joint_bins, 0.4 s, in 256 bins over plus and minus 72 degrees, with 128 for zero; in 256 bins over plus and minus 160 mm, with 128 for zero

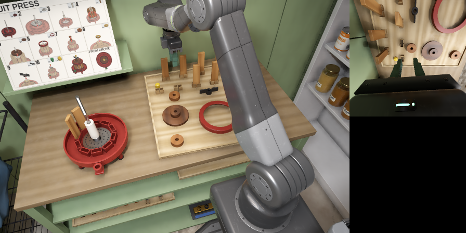R joints -15 49 58 0 72 -76, 680 101 201, 0 0 -100, -100 -2 0, 30. Torso joints 544. Base. Camera -163 300 833, 64 -14 -75, -27 -96 -5

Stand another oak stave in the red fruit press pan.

144 134 126 128 124 121 69 128 128 128 128
